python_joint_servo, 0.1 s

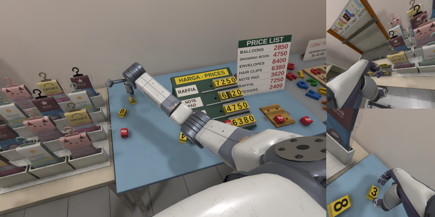R joints 42 12 -24 68 10 -69 26, 716 -203 52, 0 0 -100, 99 -13 0, 45, tips 15 16 124, 24 77 125, 7 77 125, -10 40 66, -21 40 59. L joints 65 87 -70 127 54 -67 62, 470 390 207, 0 1 -100, -97 -25 0, 37, tips 15 -20 124, 24 -73 125, 6 -73 125, -10 -41 66, -21 -39 59. Torso joints 750. Base. Head -31 49. Camera 117 -40 637, 56 -33 -76, -51 -86 0
right.servo_j([0.731, 0.216, -0.426, 1.180, 0.169, -1.208, 0.458])
right.gripper.move(0.045)
right.move_thumb(0.015, 0.016, 0.124)
right.move_index(0.024, 0.077, 0.125)
right.move_middle(0.007, 0.077, 0.125)
right.move_ring(-0.010, 0.040, 0.066)
right.move_little(-0.021, 0.040, 0.059)
left.servo_j([1.131, 1.522, -1.216, 2.209, 0.940, -1.164, 1.074])
left.gripper.move(0.037)
left.move_thumb(0.015, -0.020, 0.124)
left.move_index(0.024, -0.073, 0.125)
left.move_middle(0.006, -0.073, 0.125)
left.move_ring(-0.010, -0.041, 0.066)
left.move_little(-0.021, -0.039, 0.059)
torso.move(0.750)
base.move(0.000, 0.000, 0.000)
head.move(-0.535, 0.862)

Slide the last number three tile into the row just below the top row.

right.servo_j([0.727, 0.214, -0.426, 1.171, 0.167, -1.196, 0.458])
right.move_index(0.024, 0.076, 0.125)
right.move_little(-0.022, 0.040, 0.059)
left.move_thumb(0.015, -0.021, 0.124)
left.move_index(0.024, -0.072, 0.125)
left.move_ring(-0.010, -0.040, 0.065)
left.move_little(-0.021, -0.039, 0.058)
head.move(-0.533, 0.862)
